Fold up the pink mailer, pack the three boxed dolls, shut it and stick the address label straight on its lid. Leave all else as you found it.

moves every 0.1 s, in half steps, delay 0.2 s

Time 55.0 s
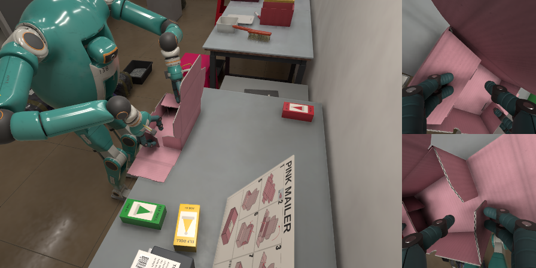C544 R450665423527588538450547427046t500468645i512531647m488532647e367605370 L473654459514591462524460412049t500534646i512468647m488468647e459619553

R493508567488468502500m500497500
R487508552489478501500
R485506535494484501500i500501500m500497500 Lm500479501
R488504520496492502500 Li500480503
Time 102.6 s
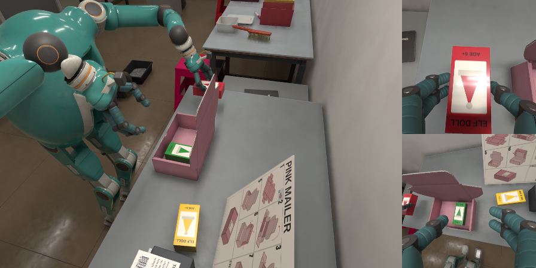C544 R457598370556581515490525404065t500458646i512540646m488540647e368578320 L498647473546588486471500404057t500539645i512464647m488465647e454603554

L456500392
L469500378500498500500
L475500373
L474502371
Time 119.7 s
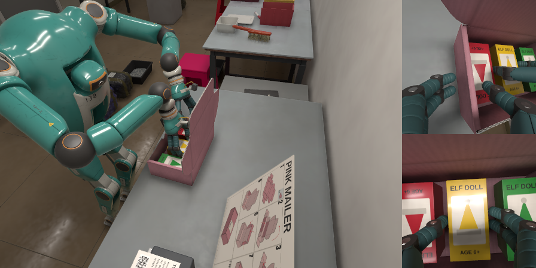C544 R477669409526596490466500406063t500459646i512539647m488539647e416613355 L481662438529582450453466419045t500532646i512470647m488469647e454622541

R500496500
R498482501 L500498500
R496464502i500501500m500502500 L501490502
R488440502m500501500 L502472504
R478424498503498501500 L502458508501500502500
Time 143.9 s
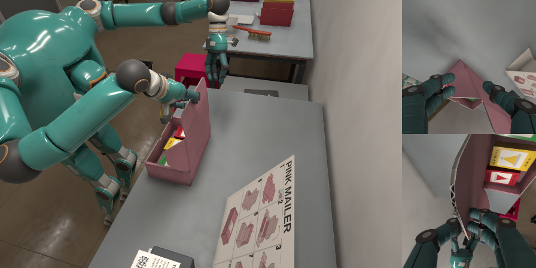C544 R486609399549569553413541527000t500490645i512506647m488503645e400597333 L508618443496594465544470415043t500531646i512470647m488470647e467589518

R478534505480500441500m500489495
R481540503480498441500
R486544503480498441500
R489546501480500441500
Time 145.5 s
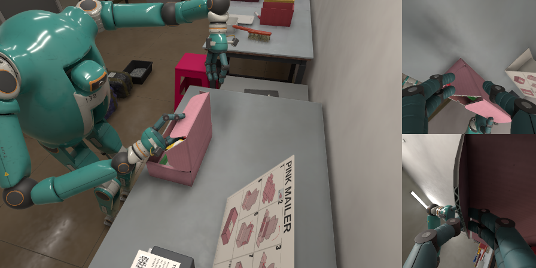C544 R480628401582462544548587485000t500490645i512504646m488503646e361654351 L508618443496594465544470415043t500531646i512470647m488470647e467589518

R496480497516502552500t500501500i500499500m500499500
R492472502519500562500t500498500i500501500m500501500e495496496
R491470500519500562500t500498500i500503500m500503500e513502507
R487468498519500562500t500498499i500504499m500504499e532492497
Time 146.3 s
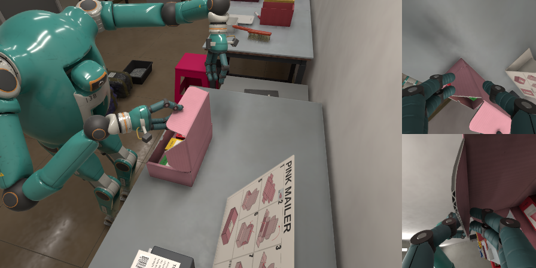C544 R474616398589520542474596508018t500479645i512515647m488514646e367646343 L509618443496594465544470415043t500531646i512470647m488470647e467589518

R464452402479482554500t500497500
R478462394471478552500m500504500
R495476401470476550500e542386469
R523504415472476549500e576412498
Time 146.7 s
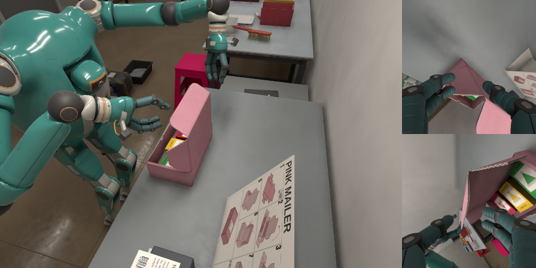C544 R465608381571554544441581495045t500467645i512529647m488529647e370624328 L508618443496594465544470415043t500531646i512470647m488470647e467589518

R551530430470476550500t500501500e602430521
R566548445471478547500e610440537
R569550454473482544500e603434545
R552540466478488532500e577442538
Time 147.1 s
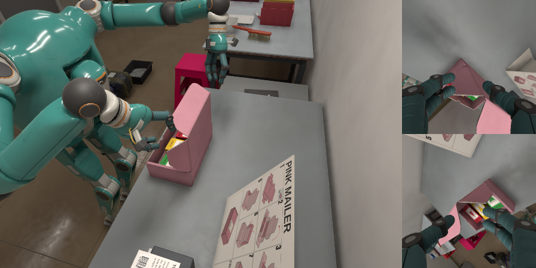C544 R473613362533587538419546464044t500469645i512530647m488530647e391600328 L509618443496594465544470415043t500531646i512470647m488470647e467589518

R525520482490494515500e535470520
hold
R499504498497502499500
R500502500
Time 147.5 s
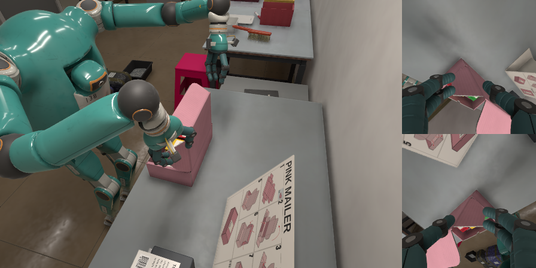C544 R480618358517593531416530455044t500469645i512530647m488530647e401593333 L508618443496594465544470415043t500531646i512470647m488470647e467589518

hold
R505514513 L493512488
R513536536499502498500 L480534463501500497500
R516554548499504498500 L474552451500500496500
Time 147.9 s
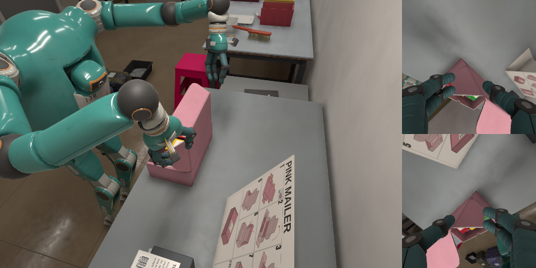C544 R480618358518594530415530456044t500469645i512530647m488530647e401593333 L508618442496594465544470416043t500531646i512470647m488470647e467589518

R512556544 L477556456
R505542540 L479546464
R502524542 L477526465
R496510543498500496500 L471512468498500496500
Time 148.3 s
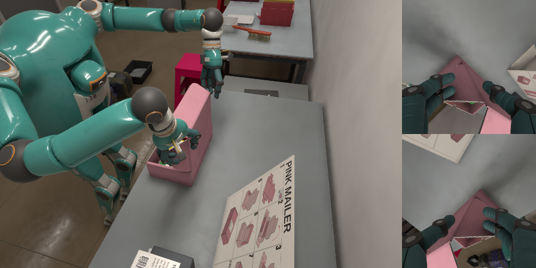C544 R482629367519594529415531457044t500469645i512530647m488530647e402598335 L503629433498594465544469416043t500531646i512470647m488470647e467594515

R486508542498500492500 L463508472498500492500
R474512536495502487500m500499500 L456512485497500486500
R462518527492502481500 L453518500494500480500
R454524520491502478500 L451526510492500477500e490536549
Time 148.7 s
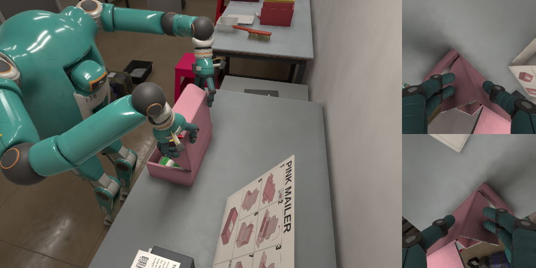C544 R480632377525593527417534457044t500469645i512530647m488531647e399602334 L495632427504593464542466416044t500531646i512470647m488470647e466598515

R455530517490500473500 L452530512493500474500
R456536515489500474500m500498500 L453534514495500473500
R457542509487500475500 L458542515495500473500
R462542502487498475500e439530483 L467544520495502473500
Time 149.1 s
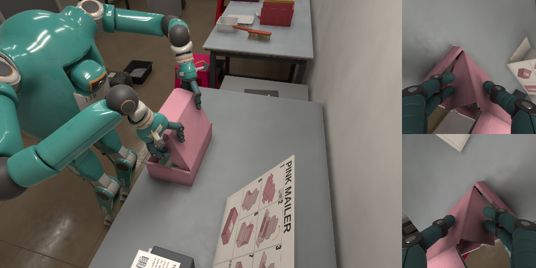C544 R471637380540589521423545455044t500469645i512530647m488531646e390606329 L487637429520590460536455418044t500531646i512470647m488470647e465604523

R466546495486496474500 L473546526497504472500
R476534493490498481500 L483536523499502478500
R486518496495500491500m500500501 L492518511499500489500t500498499
Rm500501500 L499506503501500497500t500497499
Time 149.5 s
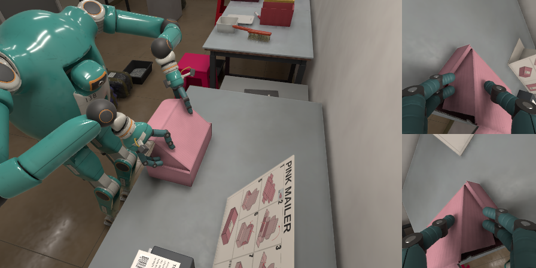C544 R463647380557581513434554449044t500468645i512530647m488529646e374613325 L480646434538582456523446419046t500533646i512470647m488470647e461612533

R502502499498500501500 L503502501t500496499
Rt500502500
R500500500 Lt500495500
R495476496502504504500t500502500
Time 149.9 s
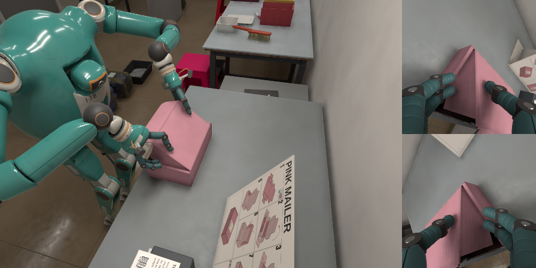C544 R463647380558581512434555448045t500468646i512530647m488530647e373613324 L480647434539581456523446419046t500533645i512470647m488470647e460612533

R489432488507512510500 Lt500494500
R486408496513526520500 Lt500495499
R487414518519538531500 Lt500495499
R495438550522546538500t500499500
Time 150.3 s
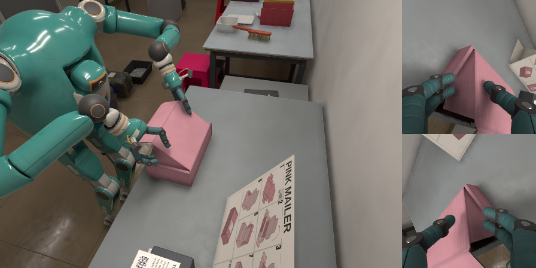C544 R461636378552585510425551458043t500469646i512530647m488530647e377606324 L480647434539581457523446419044t500531646i512470647m488470647e460612533

R506470580522548538500
R513490602522548538500e613484564
R514498608522548538500e600470565 Lt500496499
R514500603521546536500e585464561
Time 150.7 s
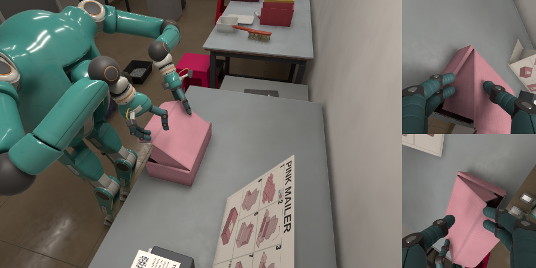C544 R460628394530595511405531495044t500469646i512530647m488530647e399602334 L480647434539581457523446419044t500531646i512470647m488470647e460612533

R513504593520542533500e568480559
R509518568515532524500
R504538537508516511500
R501542511504506503500
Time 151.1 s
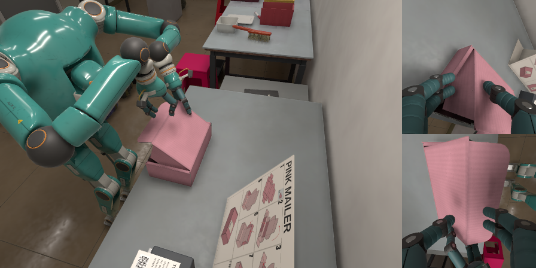C544 R462628412512598517403508525044t500469646i512530647m488530647e412597344 L480647434539581457523446419044t500531645i512470647m488470647e461612533

hold
R500504500500500500500
hold
hold
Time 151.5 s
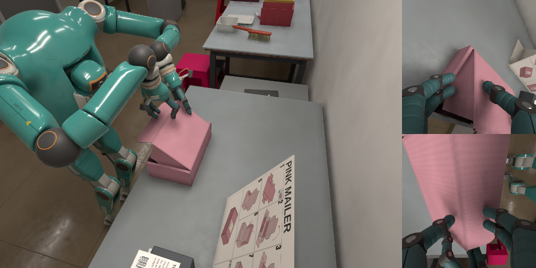C544 R462634415510598519405504530044t500469646i512530647m488530647e414601347 L480647434539581457523446419043t500530645i512470647m488470647e460612533

R505510497498500492500 L536502499506506508500
R510520497497500486500 L574506499513510516500
R510524497494500480500 L589518493518514522500t500499500
R508520498491500475500 L586534484522516525500t500503501
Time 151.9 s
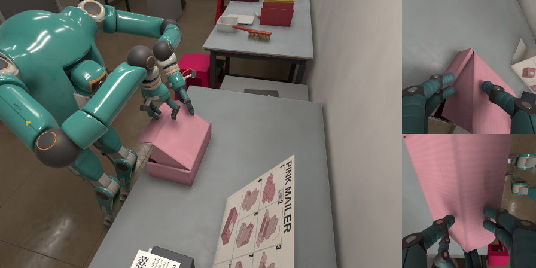C544 R463636415514597518405508530044t500469646i512530647m488530647e414602347 L485647434535584459523450417041t500528645i512470647m488470647e461611533

R509520495490500473500 L573550484519516524500
R511524494491500475500 L546566489514512518500
R515528494494500480500i500498500 L521572493509506509500
R518528495496500488500i500497500 L502564495
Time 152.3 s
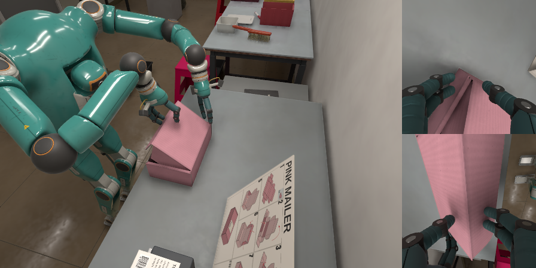C544 R465640414530595512408526529045t500469646i512532647m488530647e411604345 L501656431514594468520466408043t500530646i512470647m488470647e464607521

R518528495498500492500 L491550500
R512526496498500492500i500496500 L491526500
R504528498497500490500i500495500
R499528498495500487500 Lt500496500
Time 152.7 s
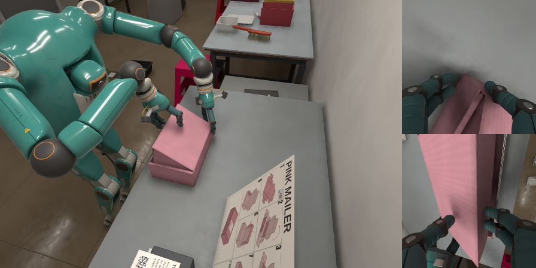C544 R468645413538592510410534528046t500469646i512532647m488531646e409607344 L503666430512594469520468407047t500534646i512470647m488470647e463611515

R496526500493500483500m500498500 Lt500495500
R494524501494500480500i500494500
R494518501496500484500i500494500m500497500 L492512502t500494499
Ri500494500
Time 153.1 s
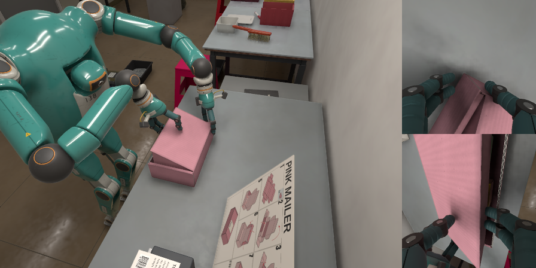C544 R467650414547588507414544526045t500469646i512532647m488531646e407611343 L503667430512594469520467408047t500534646i512470647m488470647e463612516

Rt500501500 Lt500495499
hold
Lt500496500
R498498501504502512500t500492500i500504500m500507501
R487496505512502535500t500491499i500505499m500509500
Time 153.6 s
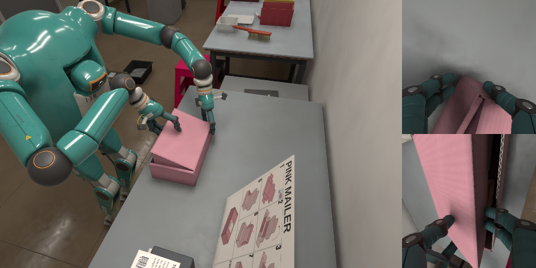C544 R466652414551586506416548526045t500468646i512530647m488530647e405613342 L502668430512595470520468407044t500531645i512470647m488470647e463612515

R480500509516500551500t500492499i500506499m500509499
R480510509517500554500t500495499i500504499m500504499
R483520507514500540500t500499500i500503500m500501500 L504500503t500499500
R487528505508500519500 L515494508t500501500
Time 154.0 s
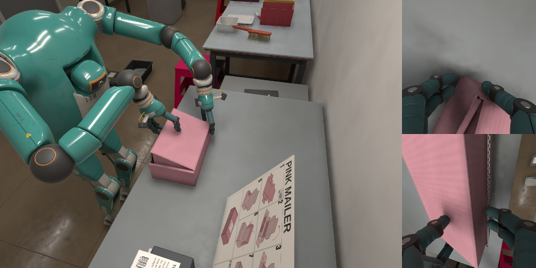C544 R462652415527595513407523529062t500457645i512536646m488538646e409611345 L502668430512595470519468407041t500528645i512470647m488470647e463612515

R490532503t500504501 L520476512t500502500
R493526504t500506501m500499500 L516452517t500503500
R495518503t500507501 L508434519497502499500
Rt500507500 L501428524497504499500
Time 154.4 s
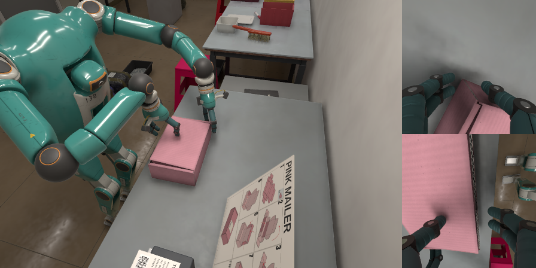C544 R460657416515597517405510530066t500455645i512538646m488539647e408614345 L504665432512595470519469407042t500529645i512470647m488470647e464609517

Rt500506500 L488430529495514496500
Rt500506500 L469440532491526491500
L455452540488536486500
L444456543484546483500
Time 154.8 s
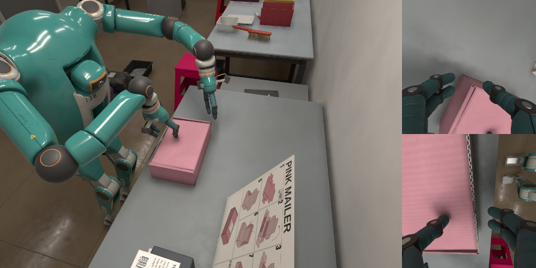C544 R460658416516597517405510530061t500459646i512538646m488538647e408614345 L504651437512594467514466407043t500531645i512470647m488470647e465604523

L451468535486540487500
Rt500505499 L477486517493520495500
L496498502
L501500497
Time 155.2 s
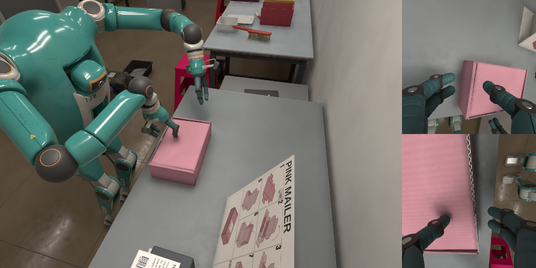C544 R460658416516597517405510530060t500461646i512538646m488538647e408614345 L493641446511588454481457412043t500531645i512470647m488470647e460603541

Rt500503500
R498490496499498503500t500506500i500495500m500492500
R499464494498496501500t500505500m500490500
R506448477495482491500t500505500i500495500m500495500
